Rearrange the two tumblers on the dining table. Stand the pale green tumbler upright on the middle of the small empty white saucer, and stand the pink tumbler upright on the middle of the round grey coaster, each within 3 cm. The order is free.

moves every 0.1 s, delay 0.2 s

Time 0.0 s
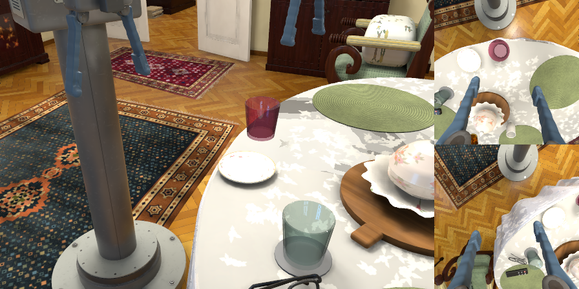C530 R455565409500600500568500573124e372512403 L553565483500600500568500573124e547516564

hold
L499502493499501499500
L497504483497502498500
L494508467493503495500
L492512451490505493500
L489515439487506491500
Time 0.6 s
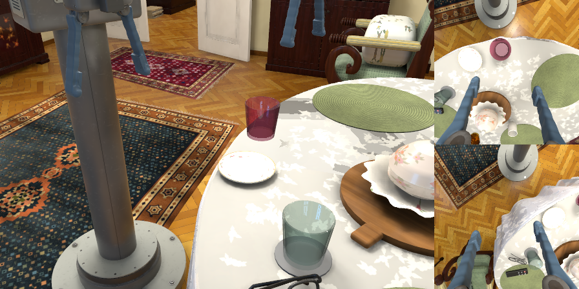C530 R455565409500600500568500573124e372512403 L552567477503600496569501572124e547517562

L488517433486507490500
L488517430485507489500
L488517430484507489500
L488517429484507489500
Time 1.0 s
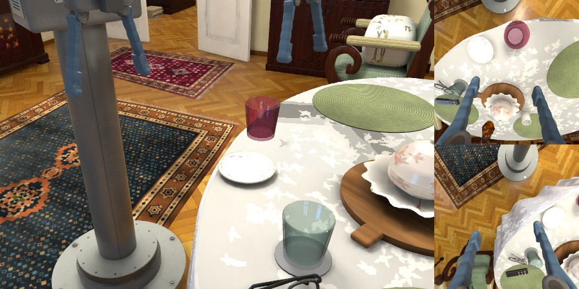C530 R455565409500600500568500573124e372512403 L549572458511598483574503567124e545524551

L488517430484507489500
L488517429484507489500
L489518429484507489500
L489519430484508489500
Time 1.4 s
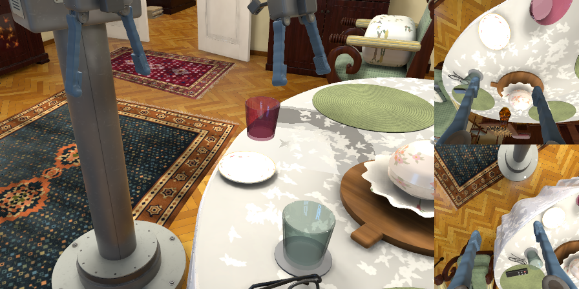C530 R455565409500600500568500573124e372512403 L545577436520592466579505561124e541532540

L489519430484508489500
L489520431484507489500
L489520430484507488500
L489521431484507488500
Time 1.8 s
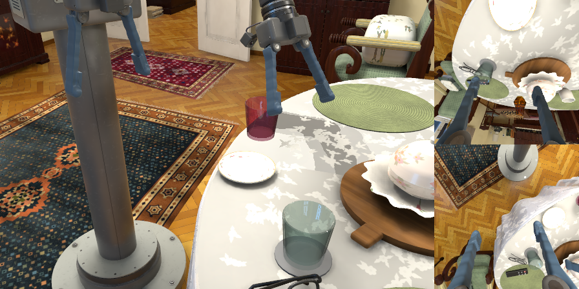C530 R455565409500600500568500573124e372512403 L541583414526583450585505553124e535540528

L490523432485507488500
L491524434485507489500
L493526438485507490500
L495524449487506491500
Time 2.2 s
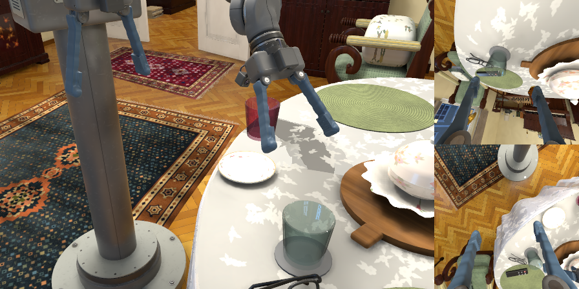C530 R455565409500600500568500573124e372512403 L537590392531570436589503546124e525548517

L497523463490505492500
L499516478493503495500
L500510489496502497500
hold
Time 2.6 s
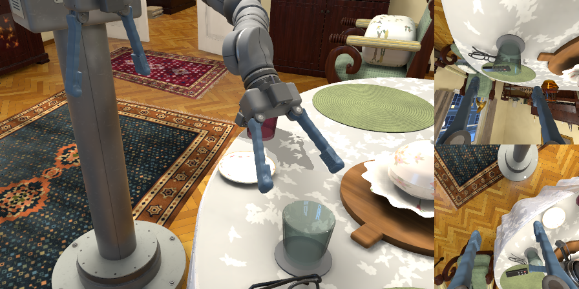C530 R455565409500600500568500573124e372512403 L536598377532559426592500540124e516552509

hold
hold
hold
L503509495
L506519490
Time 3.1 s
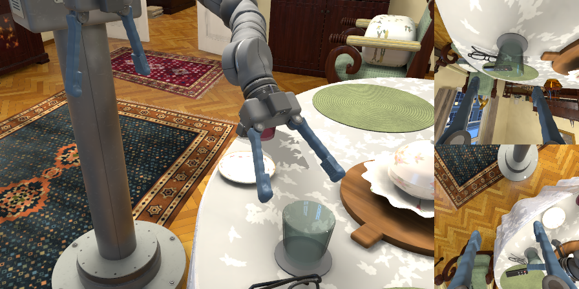C530 R455565409500600500568500573124e372512403 L536599377532558425592500539124e516553509

L508532484
L509538481
L507535483
L506527487
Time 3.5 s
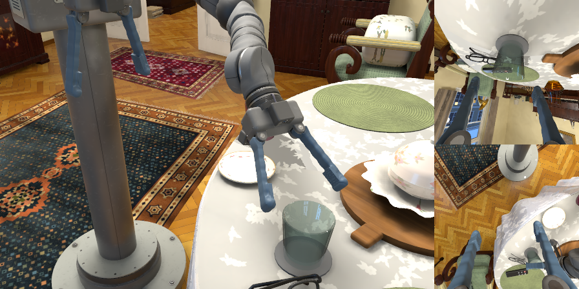C530 R455565409500600500568500573124e372512403 L538605373532558425592500539124e509554503

L504516493
hold
hold
hold
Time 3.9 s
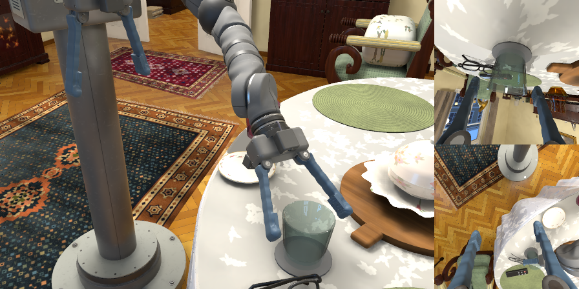C530 R455565409500600500568500573124e372512403 L539614369532558425592500539124e500553497

hold
L500500500499500500460
L500500500499500500460
L500500500500500500460
L500500500500500500460
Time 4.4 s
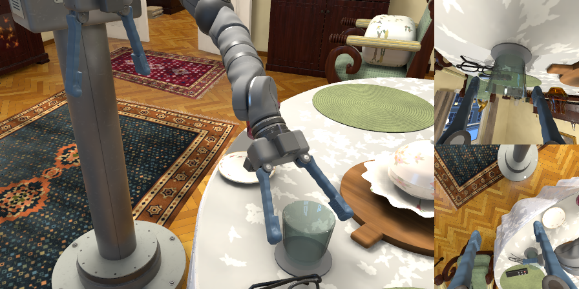C530 R455565409500600500568500573124e372512403 L540614369532557425592500539117e500554497

L500500500500500500479
hold
hold
hold
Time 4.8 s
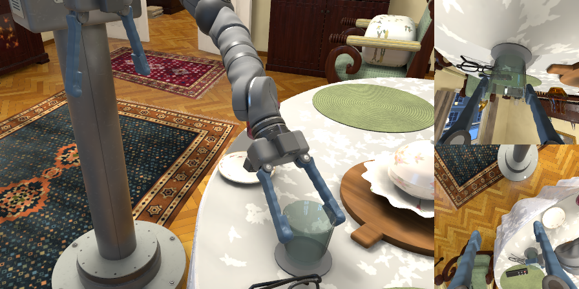C530 R455565409500600500568500573124e372512403 L540614369532557425592500539086e500554497

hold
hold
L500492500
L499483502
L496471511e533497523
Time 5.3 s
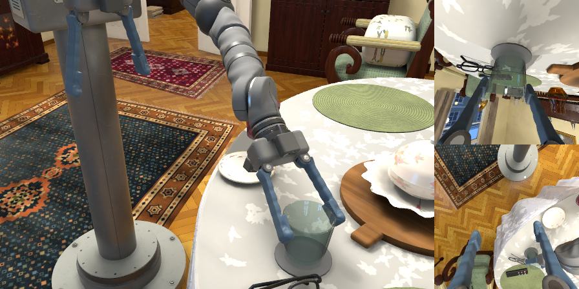C530 R455565409500600500568500573124e372512403 L540614369532557425592500539085e500554497

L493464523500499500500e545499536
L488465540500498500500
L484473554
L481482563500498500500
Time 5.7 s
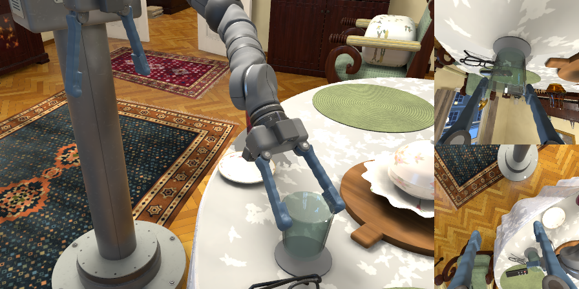C530 R455565409500600500568500573124e372512403 L538605373533557425592500540086e512554506

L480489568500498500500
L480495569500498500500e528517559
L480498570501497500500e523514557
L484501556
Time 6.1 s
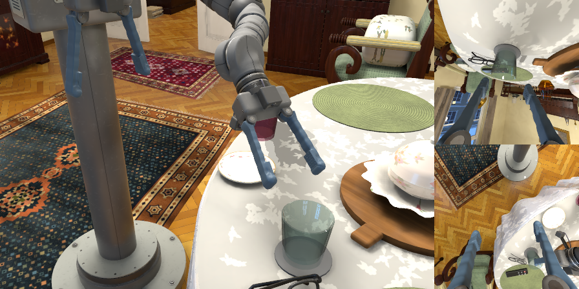C530 R455565409500600500568500573124e372512403 L533599392535557425591500542071e525560526

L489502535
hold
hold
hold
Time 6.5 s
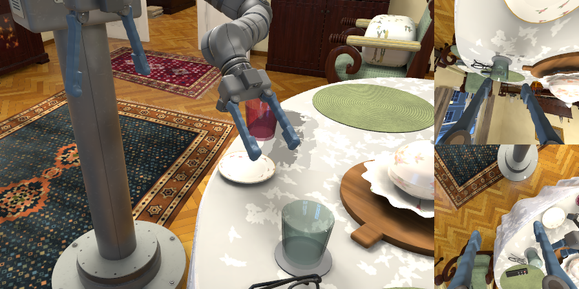C530 R455565409500600500568500573124e372512403 L528599409536557426590500544071e529562537

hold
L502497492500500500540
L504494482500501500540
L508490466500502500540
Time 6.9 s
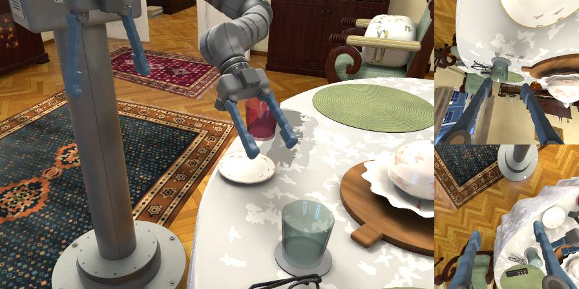C530 R455565409500600500568500573124e372512403 L528599409536558427590500544071e529562537

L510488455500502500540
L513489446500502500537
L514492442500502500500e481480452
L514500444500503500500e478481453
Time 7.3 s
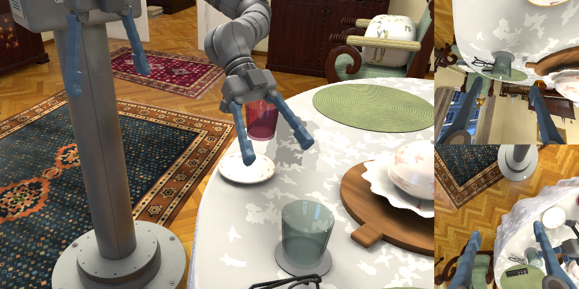C530 R455565409500600500568500573124e372512403 L531595394535558426591500542118e526559526

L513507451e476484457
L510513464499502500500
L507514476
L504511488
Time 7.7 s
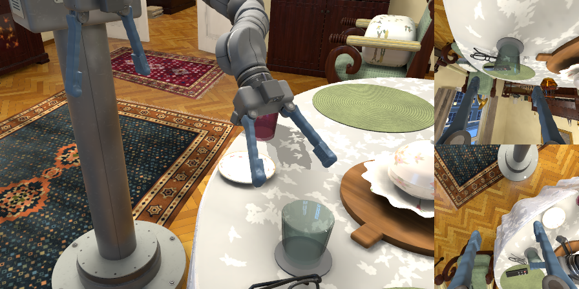C530 R455565409500600500568500573124e372512403 L535597380533558425592500540124e519553512

L502506494
hold
hold
hold
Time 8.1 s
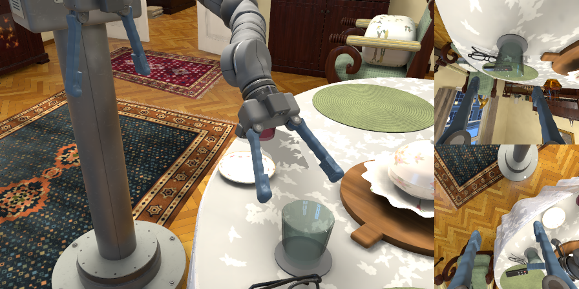C530 R455565409500600500568500573124e372512403 L536599377533557425592500540124e516553509

L502510496
L504521491
L507534485
L508539482
L507536484
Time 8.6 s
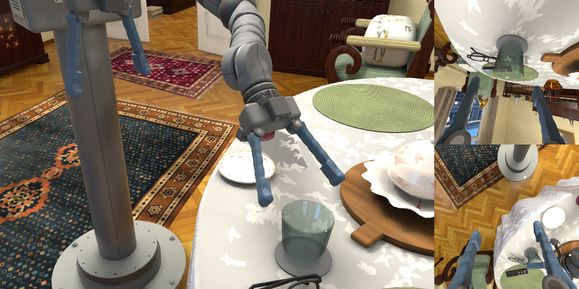C530 R455565409500600500568500573124e372512403 L536603375532557425592500540124e512554506

L506528487500500500500
hold
L502508497
L501502499
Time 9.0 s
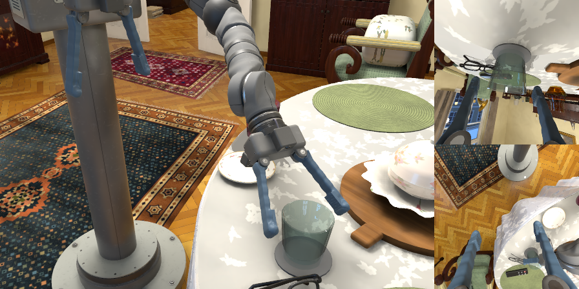C530 R455565409500600500568500573124e372512403 L539615370532557425592500539124e501554498

hold
hold
hold
L500500500500500500460
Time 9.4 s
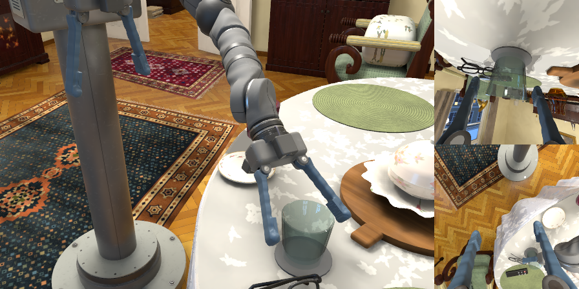C530 R455565409500600500568500573124e372512403 L539615370532557425592500540124e500554497

L500500500500500500460
L500500500500500500460
hold
L500500500500500500460
L500500500500500500473
hold
